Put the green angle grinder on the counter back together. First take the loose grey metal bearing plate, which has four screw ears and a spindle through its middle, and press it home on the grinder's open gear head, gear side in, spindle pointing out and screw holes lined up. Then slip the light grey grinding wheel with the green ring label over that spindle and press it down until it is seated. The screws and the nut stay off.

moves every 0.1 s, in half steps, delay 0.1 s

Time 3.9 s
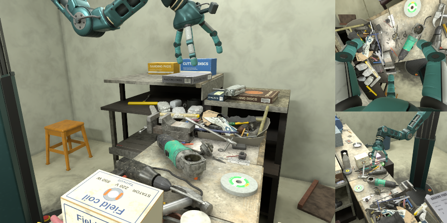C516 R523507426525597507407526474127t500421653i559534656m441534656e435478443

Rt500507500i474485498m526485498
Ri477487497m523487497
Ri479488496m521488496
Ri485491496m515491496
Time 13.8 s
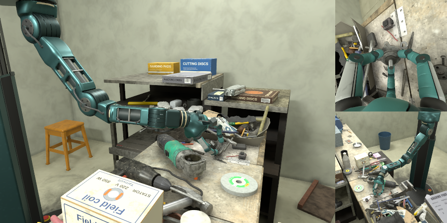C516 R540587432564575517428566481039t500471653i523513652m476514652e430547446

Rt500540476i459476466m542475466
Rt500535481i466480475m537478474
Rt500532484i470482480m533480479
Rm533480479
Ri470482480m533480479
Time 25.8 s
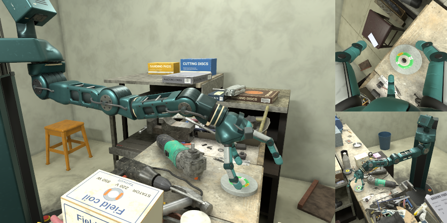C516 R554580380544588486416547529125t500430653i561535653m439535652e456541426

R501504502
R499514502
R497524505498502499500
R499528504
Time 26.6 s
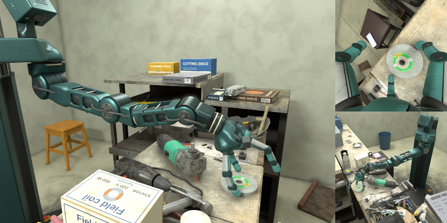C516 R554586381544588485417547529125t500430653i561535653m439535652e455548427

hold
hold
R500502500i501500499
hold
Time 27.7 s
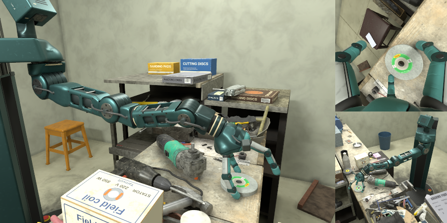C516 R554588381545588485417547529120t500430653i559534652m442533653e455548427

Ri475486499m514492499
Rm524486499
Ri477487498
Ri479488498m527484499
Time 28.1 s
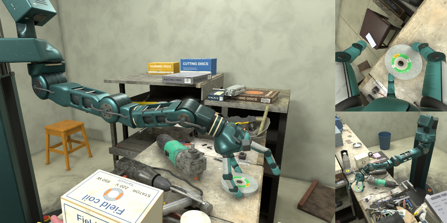C516 R554588381545588485417547529115t500430653i553531654m444533653e455548427

Rm526484499
Ri479488499
Ri478488499m525485499
hold
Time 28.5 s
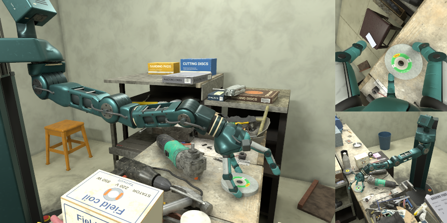C516 R554588381545588485417547529115t500430653i554531653m445532654e455548427

hold
R500482500
R500464500
R500438500
R498420501
R498410501
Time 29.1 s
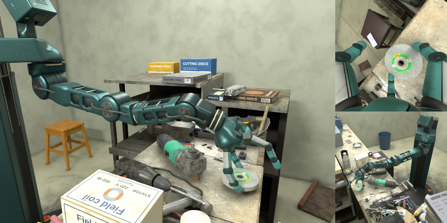C516 R554581381545588485417547529115t500430653i554531653m445532654e455546426

R497412503500498500500
R486416509500494500500
R469424514500488500500
R450446522501482502500
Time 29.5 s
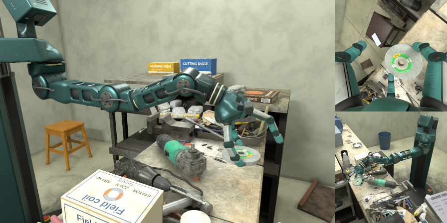C516 R553563382545588485416547527115t500430653i554531653m445532654e456539426

R434468531501476502500
R426490537500470500500
R422504539500468500500
R424510538501470502500
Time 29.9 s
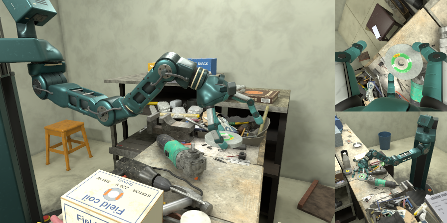C516 R540555388547588492413548513115t500430653i554531653m445532654e452552423

R427508535501472502500
R442508528501476502500
R458506521502482501500
R478504511502490501500
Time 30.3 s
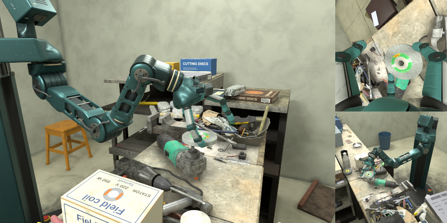C516 R526557395548588501412548496115t500430653i554531653m445532654e446563420

hold
hold
hold
R498504501
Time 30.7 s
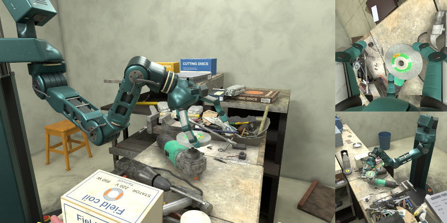C516 R523558396547588504412547492115t500430653i554531653m445532654e445564419

R499512502
R499518502
R500518500
R500520500
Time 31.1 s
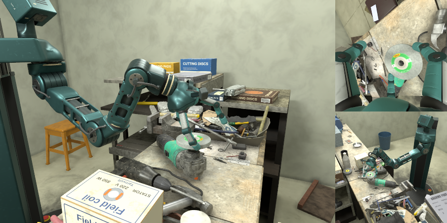C516 R523560397547588504412547492115t500430653i554531653m445532654e444566420

R500518500
R498512501
hold
hold
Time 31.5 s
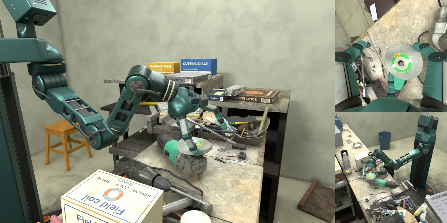C516 R523564397547588504412547492115t500430653i554531653m445532654e443569420

hold
hold
R500504500
R500510500
R500514500
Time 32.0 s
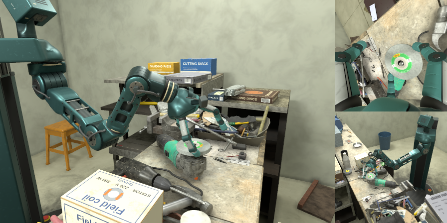C516 R523565397547588504412547492115t500430653i554531653m445532654e443569421

R500512500
R500516500
R500520500
R502520501
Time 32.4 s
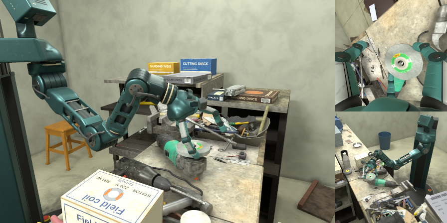C516 R523566396547588503412548492115t500430653i555532653m446531654e443570421

hold
hold
Ri478487500m522487499
R502514501i489494501m511494501
R502510501i500500501m500500501
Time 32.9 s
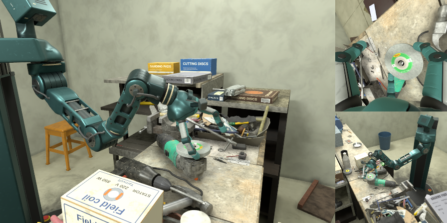C516 R523566397547588503412547492115t500430653i556532653m446531653e443571421

R501508502t500499500i501500500m499501500
R500506500t500498500i501500500m499501500
R499500498t500497500i502501500m499500500
R500494500t500496500i503502500m498501500
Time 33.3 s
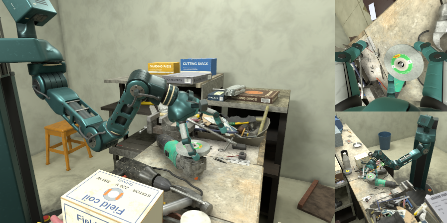C516 R523567397547588504412547492118t500429653i557533653m444532654e443571421

R500482500t500493500i508505500m490506500
R500466500t500490499i512507499m483510498
R498448501t500493499m488507498
R493436504t500497500m495503499
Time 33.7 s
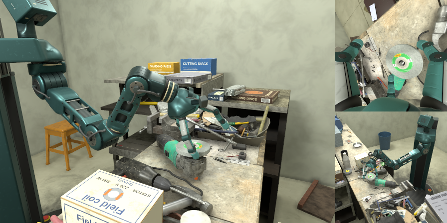C516 R523563397547588504412547492138t500420653i565538653m434538654e444568420

R480430510
R471432515
R471444515
R478460511
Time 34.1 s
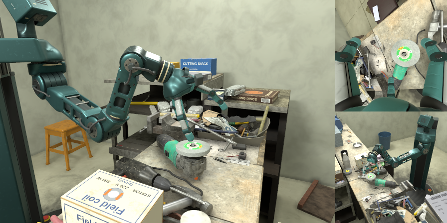C516 R519549398547588504412547492148t500417653i570541652m429541652e446560418

R487480506
R496494501
hold
hold
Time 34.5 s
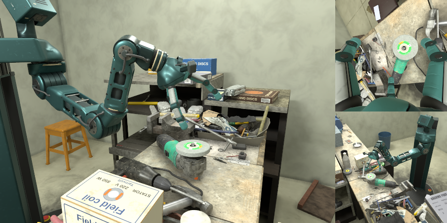C516 R516544400547588504412547492148t500417653i570541652m429541653e446558417

hold
hold
hold
hold
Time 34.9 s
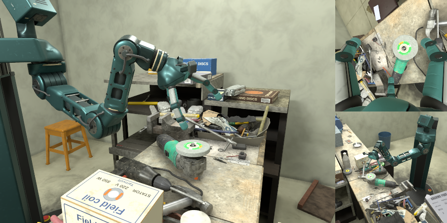C516 R516544400547588504412547492148t500417653i570541652m429541653e446558417

hold
hold
hold
hold
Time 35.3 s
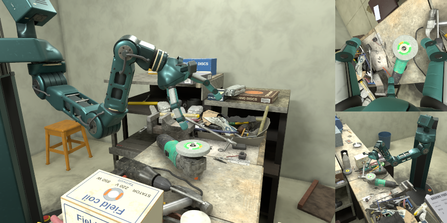C516 R516544400547588504412547492148t500417653i570541652m429541653e446558417

done
